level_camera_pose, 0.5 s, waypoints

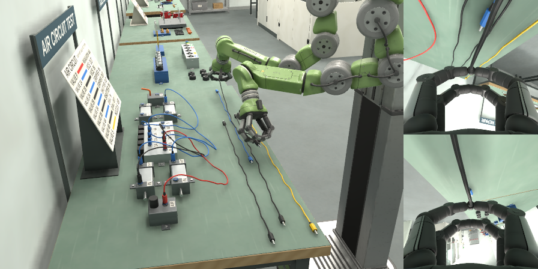R 65 607 1894, -9 78 62, -99 -13 2, 7, tips 18 -11 130, 18 12 130, -18 5 131, -18 -5 131. L 171 607 1174, 12 74 -66, 87 24 43, 8, tips 18 12 130, 18 -12 131, -18 -5 131, -18 5 131. Base. Camera 709, -2 44 90, 100 4 0
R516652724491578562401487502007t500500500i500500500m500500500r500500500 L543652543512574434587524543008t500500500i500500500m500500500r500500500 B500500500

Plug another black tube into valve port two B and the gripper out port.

R516650723491580559401486504000t500518487i500473479m500473476r500528476 L542650543512576436585525546000t500491495i500514492m500515490r500485490
